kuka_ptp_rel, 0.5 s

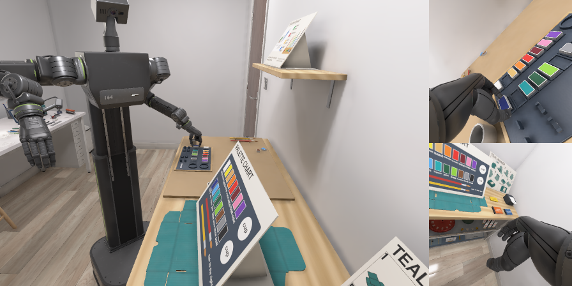R joints 119 85 -124 125 63 -57 47, 461 -341 278, 0 0 -100, 100 2 0, 47, tips 13 9 104, 18 69 105, 3 69 105, -11 69 102, -23 71 92. L joints -66 -1 29 134 3 -41 41, 120 398 41, 1 1 -100, -66 -75 -1, 15, tips 13 -21 104, 12 -58 105, 5 -38 53, -8 -35 47, -18 -35 43. Torso joints 865. Base. Camera 1198 -380 563, -71 61 -36, 64 77 3

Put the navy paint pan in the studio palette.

R: PTP_REL {A1 -0.01, A2 -0.07, A3 0.00, A4 -0.02, A5 -0.01, A6 0.00, A7 0.05}
R: GRIP(46.5)
L: PTP_REL {A1 0.74, A2 0.70, A3 -0.05, A4 -1.38, A5 0.41, A6 0.80, A7 -0.14}
L: GRIP(0.0)
